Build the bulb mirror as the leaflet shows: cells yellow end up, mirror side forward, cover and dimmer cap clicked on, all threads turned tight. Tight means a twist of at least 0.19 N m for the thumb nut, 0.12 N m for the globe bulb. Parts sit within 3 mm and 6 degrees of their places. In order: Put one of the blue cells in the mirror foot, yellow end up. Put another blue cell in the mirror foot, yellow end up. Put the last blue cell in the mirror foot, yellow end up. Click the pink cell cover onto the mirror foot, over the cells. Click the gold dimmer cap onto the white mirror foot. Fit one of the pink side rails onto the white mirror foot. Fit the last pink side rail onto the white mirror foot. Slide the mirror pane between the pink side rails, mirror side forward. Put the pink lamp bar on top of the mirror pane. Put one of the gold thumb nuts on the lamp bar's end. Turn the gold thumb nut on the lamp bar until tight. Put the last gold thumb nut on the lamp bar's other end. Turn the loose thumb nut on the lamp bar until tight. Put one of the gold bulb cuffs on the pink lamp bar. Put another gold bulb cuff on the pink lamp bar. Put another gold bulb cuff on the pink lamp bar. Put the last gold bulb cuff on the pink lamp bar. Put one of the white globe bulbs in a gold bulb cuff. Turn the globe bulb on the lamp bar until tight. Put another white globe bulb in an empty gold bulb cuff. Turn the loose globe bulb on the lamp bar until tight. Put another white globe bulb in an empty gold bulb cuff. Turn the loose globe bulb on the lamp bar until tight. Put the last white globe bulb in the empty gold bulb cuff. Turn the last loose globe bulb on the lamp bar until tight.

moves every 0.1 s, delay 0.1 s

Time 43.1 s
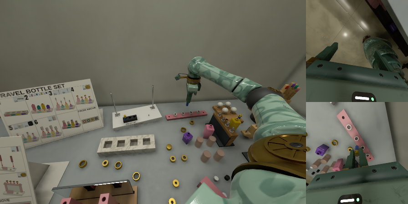C538 R555597382501600500520500598013e598552322 L393623210500600500583500556110e399556138 E465538

R446500498500497501500
R446500497500497500500
R446500497
R447501496501498500500
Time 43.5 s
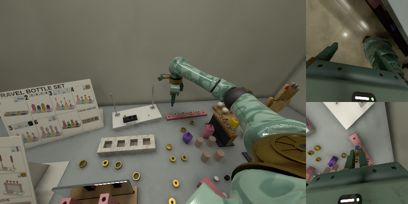C538 R532598381500600500515500599013e583557330 L393623210500600500583500556110e399556138 E465538

R447503494501497501500
R448506491500497501500
R448508489
R449509488501498500500
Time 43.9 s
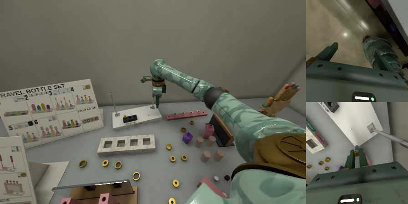C538 R509600379500600499512501599013e566559334 L393623210500600500583500556110e399556138 E465538

R449509487501497500500
R449510487501497501500
R450511487
R453510488500498501500
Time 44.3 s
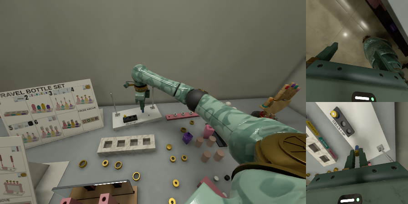C538 R486605373500600500508500600013e548561335 L393623210500600500583500556110e399556138 E465538

R458508489
R469506492501498500500
R481504495
R491501498
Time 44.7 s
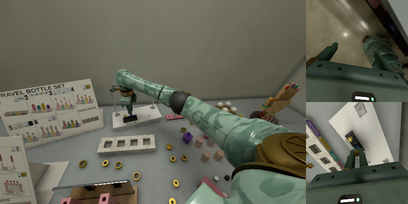C538 R470608369501600500506500600013e531561331 L393623210500600500583500556110e399556138 E465538

R498500499500500501500
hold
R501500500
hold
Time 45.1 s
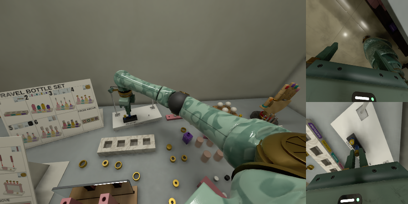C538 R468608369500600500506500600013e529561331 L393623210500600500583500556110e399556138 E465538

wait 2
R501501499
R501503499
R501504499
R500505499
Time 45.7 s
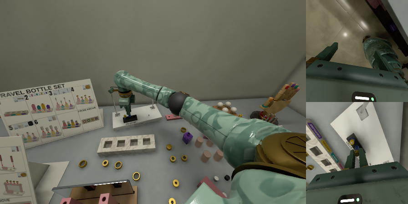C538 R469609369500600500506500600013e530562331 L393623210500600500583500556110e399556138 E465538

R500505500
R500505500
R500505500
R501505500
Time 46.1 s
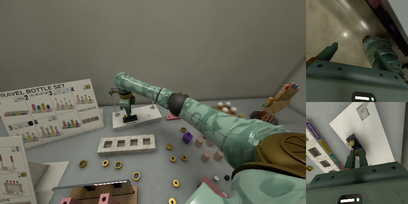C538 R468612369500600500506500600013e529563330 L393623210500600500583500556110e399556138 E465538

R501505500
R500505500
R500505499
R500505500
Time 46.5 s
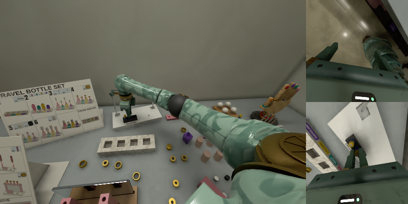C538 R469614369500600500506500600013e529564330 L393623210500600500583500556110e399556138 E465538

R501505500
R500505500
R500504500
R500499500
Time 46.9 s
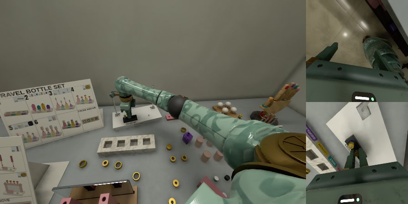C538 R468616369500600500506500600013e529565330 L393623210500600500583500556110e399556139 E465538

hold
hold
hold
hold
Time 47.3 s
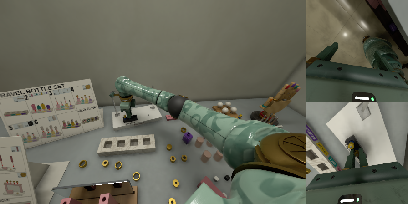C538 R468616369500600500506500600013e529565329 L393623210500600500583500556110e399556138 E465538

hold
R501500500500500500517
hold
hold
hold
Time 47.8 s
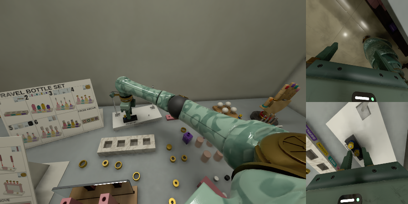C538 R469616369500600500506500600030e529565329 L393623210500600500583500556110e399556138 E465538

R500496499
R500488499
R503479500500499500500
R510473500500498500500
R521475500500497500500
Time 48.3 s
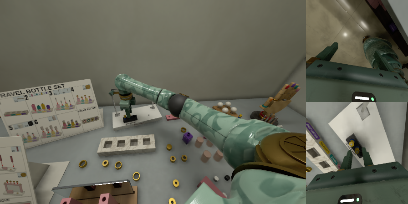C538 R469611369500600500505500600030e530563330 L393623210500600500583500556110e399556138 E465538

R537484501500494500500
R549492501499492500500
R554496501499491499500
R554496501499491499500
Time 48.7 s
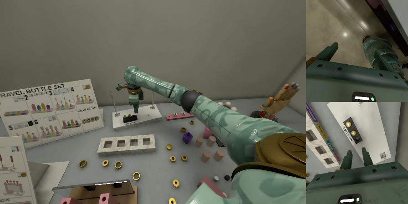C538 R483603369499600501497499600030e546562334 L393623210500600500583500556110e399556138 E465538

R554496501499491499500
R554496501499491500500
R554497502499491500500
R554497502499491499500
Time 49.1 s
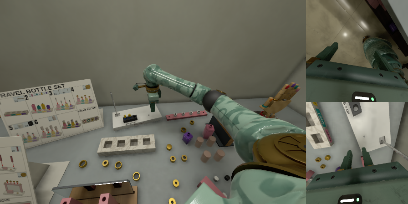C538 R506602370499600501484499599030e568562333 L393623210500600500583500556110e399556138 E465538

R554496501499491499500
R554496501499491500500e541494485
R554496502499491500500
R553496502499491499500
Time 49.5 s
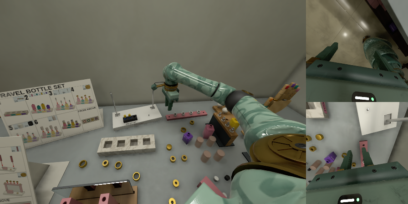C538 R530600370499600501470499595030e587559328 L393623210500600500583500556110e399556138 E465538

R553496502500491499500
R554496501500491500500
R554495501500491500500
R553495502500491500500
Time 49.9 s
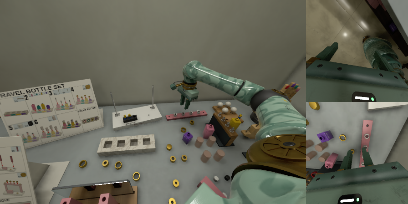C538 R553598371500600500457500590030e603552319 L393623210500600500583500556110e399556138 E465538

R553496502500492500500
R554496502500492499500
R554495501500491499500
R554496501500490500500
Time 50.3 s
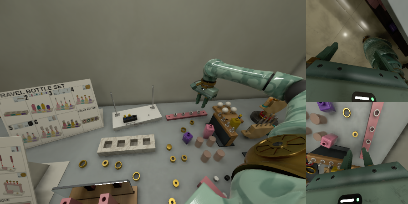C538 R576596371500600500446500584030e614537310 L393623210500600500583500556110e399556138 E465538

R554499502500489500500
R553503502500490500500
R552507502500491499500
R552510501500492499500
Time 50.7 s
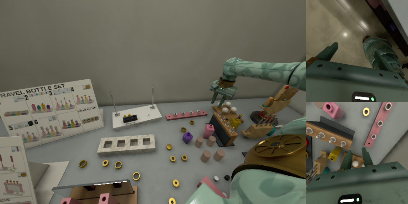C538 R599596372499600500434499575030e617526304 L393623210500600500583500556110e399556138 E465538

R551514501500492499500
R550517502500491499500
R549519502500491500500
R548518501500491499500
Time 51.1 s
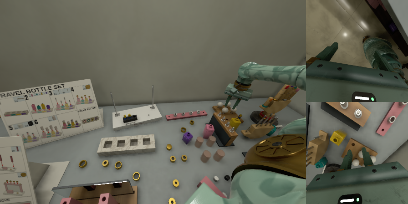C538 R621602372500600500425500566030e618527303 L393623210500600500583500556110e399556138 E465538

R544517501500492499500
R537514502500493499500
R527511502500495499500
R516507501501497499500
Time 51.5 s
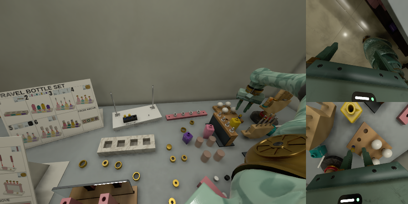C538 R640609373499600500418500557030e615536307 L393623210500600500583500556110e399556138 E465538

R506503500
hold
hold
R500500500
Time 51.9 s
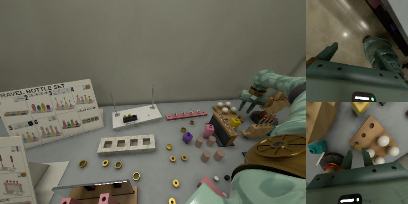C538 R644611373500600501416500555030e614539309 L393623210500600500583500556110e399556138 E465538

hold
hold
R499507498499500500500
R499515497
R500518498
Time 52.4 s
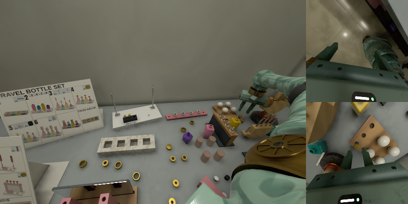C538 R644612373500600500416500555030e614540309 L393623210500600500583500556110e399556138 E465538

R500517499
R500516499
R500512499
R500507500
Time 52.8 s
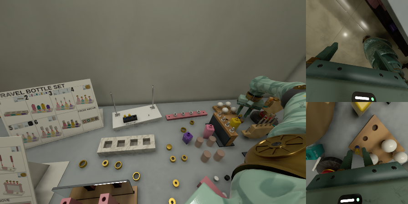C538 R644620372500600500416500555030e613544310 L393623210500600500583500556110e399556138 E465538

hold
hold
hold
R500499499500500500470
hold
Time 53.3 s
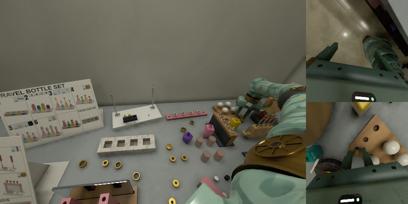C538 R644622372500600500416500555030e612545311 L393623210500600500583500556110e399556138 E465538

hold
hold
hold
hold
R500495500
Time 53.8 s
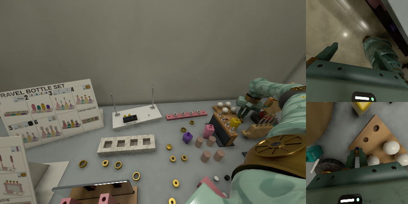C538 R644622372500600500416500555013e612545311 L393623210500600500583500556110e399556138 E465538

R500486500
R496477500
R489471501500501501500
R475475502500502501500
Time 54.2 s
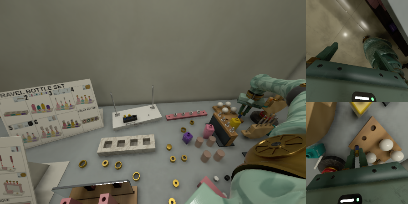C538 R643615372500600500416500555013e614541309 L393623210500600500583500556110e399556138 E465538

R458485502500504501500
R448492503500505501500
R445494503500505501500
R445495503500504501500
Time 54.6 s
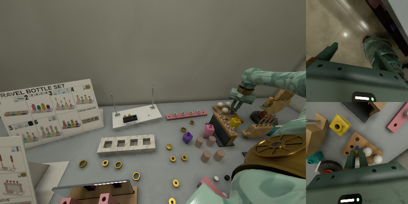C538 R625608374500600500420500560013e617532305 L393623210500600500583500556110e399556138 E465538

R445494504500504501500
R444494504499505501500
R445494503499505501500
R446495503500505501500
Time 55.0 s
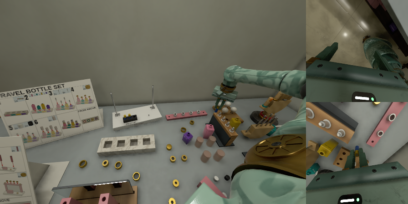C538 R601606375500600499424501565013e616533307 L393623210500600500583500556110e399556138 E465538

R446494504500505500500
R445494504500504500500
R445494504500504500500e481524518
R446494503500505500500e477522520
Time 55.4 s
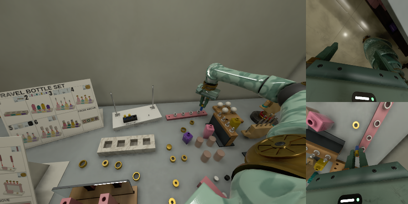C538 R577603377500600500429500570013e611542312 L393623210500600500583500556110e399556138 E465538

R445493503500505501500
R445495503500505501500
R446494503500505500500
R447494503500505500500
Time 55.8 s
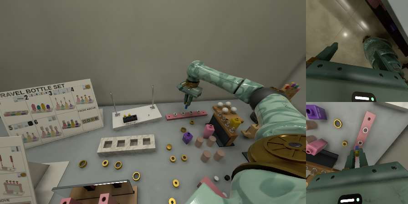C538 R554601379500600499434500576013e600552321 L393623210500600500583500556110e399556138 E465538

R446494503500505500500
R446494503500505500500
R446496501501505500500
R446498498501505500500
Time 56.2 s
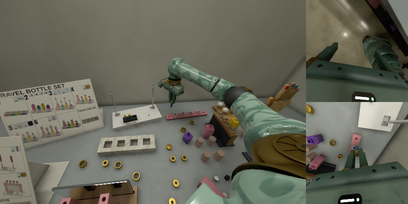C538 R530598381500600499440501580013e583556330 L393623210500600500583500556110e399556138 E465538

R446501496501505500500
R447505493500504501500
R448508489500504501500
R449510487501504501500
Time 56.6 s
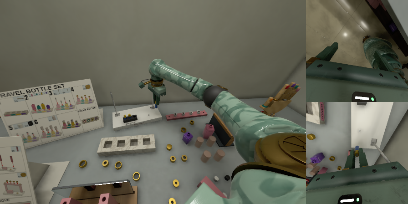C538 R507600379500600499446501584013e565557335 L393623210500600500583500556110e399555138 E465538

R449512485501504500500
R452512485500505500500
R456511487500504501500
R464508490501503501500
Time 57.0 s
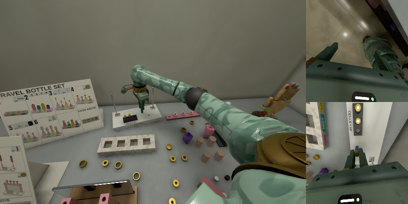C538 R485605373500600499452501588013e547559335 L393623210500600500583500556110e399556138 E465538

R475506492501502501500
R486504495
R495502498500501500500
hold
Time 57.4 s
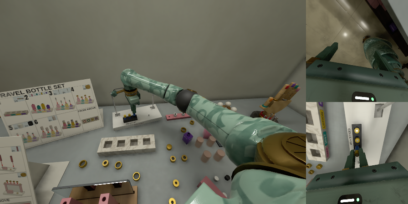C538 R475608370500600499454500589013e537560333 L393623210500600500583500556110e399556138 E465538

hold
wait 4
R500501500
R500504500
R500505500
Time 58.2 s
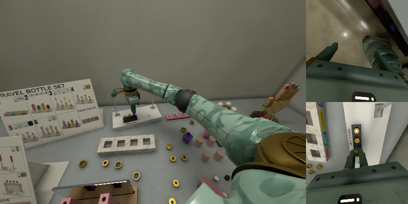C538 R475608370500600499455501589013e537560333 L393623210500600500583500556110e399556138 E465538

R500505501
R500505500
R500505499
R500505500
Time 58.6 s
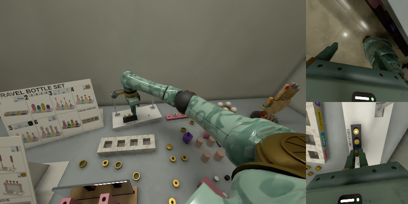C538 R475611370500600499455501589013e536562333 L393623210500600500583500556110e399556138 E465538

R500505500
R500505500
R501505500
R501505499
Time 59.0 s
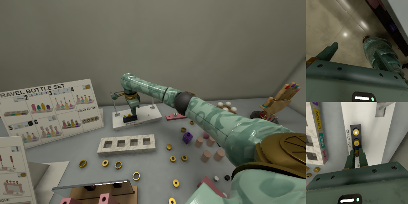C538 R475613371500600499455501589013e536563332 L393623210500600500583500556110e399556138 E465538

R501505500
R500505500
R500505500
R500505500
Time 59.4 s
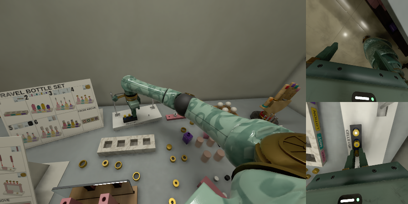C538 R475616371500600499455501589013e536564332 L393623210500600500583500556110e399556138 E465538

R500499500
hold
hold
hold
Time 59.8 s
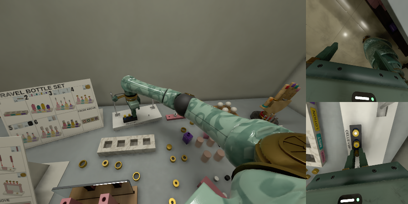C538 R475616371500600499455501589013e536564332 L393623210500600500583500556110e399556138 E465538

hold
hold
R501500499500500500512
hold
hold
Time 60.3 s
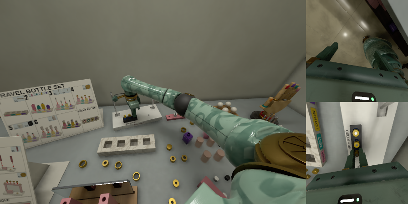C538 R475616370500600499455501589024e536564332 L393623210500600500583500556110e399556138 E465538

hold
R500498500
R500491500
R501483500
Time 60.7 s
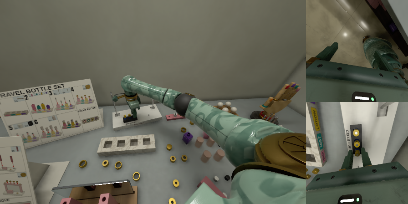C538 R475615370500600499455501589025e536564332 L393623210500600500583500556110e399556138 E465538

R507478497500501500500
R515477492500502500500
R529487485499505500500
R541501479499507500500
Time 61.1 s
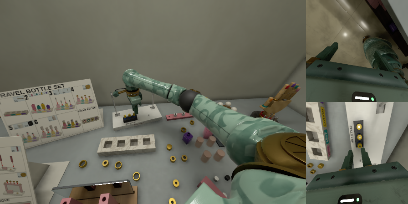C538 R480606368500600500457500590025e541561334 L393623210500600500583500556110e399556138 E465538

R547509477499508500500
R548510476499509500500
R548510475498509500500
R548510475498508500500
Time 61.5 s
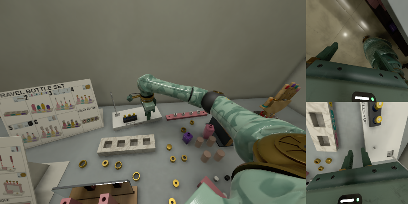C538 R499609359499600501469499595025e564563333 L393623210500600500583500556110e399556138 E465538

R548510476499508500500
R547510476499508500500
R544509477498508499500
R540508480498507499500
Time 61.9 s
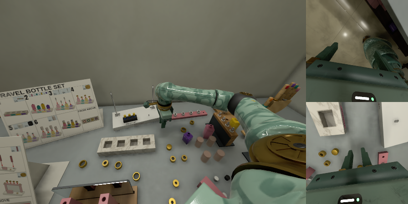C538 R519614348499600501481499598025e586561327 L393623210500600500583500556110e399556138 E465538

R530506485499506500500
R520504490499504500500
R511502494
hold
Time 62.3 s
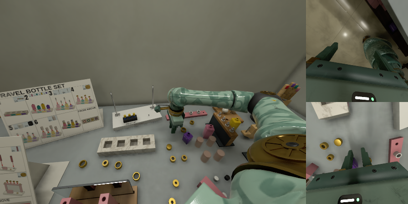C538 R530616343499600499488500599025e599556321 L393623210500600500583500556110e399556138 E465538

hold
hold
R500498500 L500498500
R500493500e500496499 L500493500e499493500
R500486500501500500500e500489497 L500487500e499484500
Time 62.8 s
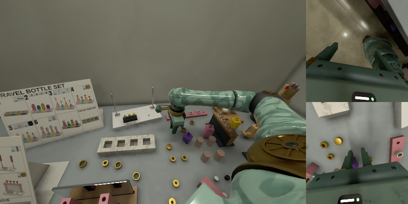C538 R531616342500600499488501599025e600555321 L393623210500600500583500556110e399556138 E465538

R501480499e500482497 L501481499e498476500
R501476499e500479497 L501476499e498473499
R500472500e500478498 L500472499e499474498
R499473500e500478498 L500473500e499474499
